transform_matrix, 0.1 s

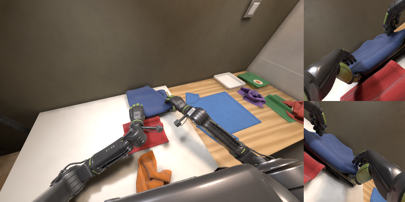R 485 -216 865, 51 17 -84, 80 26 54, 40, tips 15 19 125, 21 74 126, 4 75 125, -12 75 122, -28 77 109. L 465 -28 867, 53 -6 -85, -84 8 -53, 42, tips 14 -18 124, 21 -75 125, 4 -75 125, -13 -76 122, -27 -78 109. Base. Head -12 48. Camera 98 -19 1382, 65 -14 -75, -22 -98 0
right matrix: -0.310 0.802 0.510 0.485 0.951 0.260 0.169 -0.216 0.003 0.537 -0.843 0.865; gripper: 0.040; thumb: 0.015 0.019 0.125; index: 0.021 0.074 0.126; middle: 0.004 0.075 0.125; ring: -0.012 0.075 0.122; little: -0.028 0.077 0.109
left matrix: -0.095 -0.843 0.529 0.465 -0.995 0.077 -0.056 -0.028 0.006 -0.532 -0.847 0.867; gripper: 0.042; thumb: 0.014 -0.018 0.124; index: 0.021 -0.075 0.125; middle: 0.004 -0.075 0.125; ring: -0.013 -0.076 0.122; little: -0.027 -0.078 0.109
base: 0.000 0.000 0.000
head: -0.217 0.839

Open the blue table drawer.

right matrix: -0.310 0.823 0.475 0.475 0.951 0.269 0.155 -0.218 0.000 0.500 -0.866 0.877; gripper: 0.048; thumb: 0.015 0.015 0.125; index: 0.021 0.078 0.126; middle: 0.004 0.079 0.125; ring: -0.012 0.079 0.122; little: -0.028 0.081 0.109
left matrix: -0.095 -0.861 0.499 0.456 -0.995 0.082 -0.048 -0.029 0.001 -0.502 -0.865 0.879; gripper: 0.049; thumb: 0.015 -0.015 0.124; index: 0.021 -0.079 0.125; middle: 0.004 -0.079 0.125; ring: -0.013 -0.079 0.122; little: -0.027 -0.081 0.109
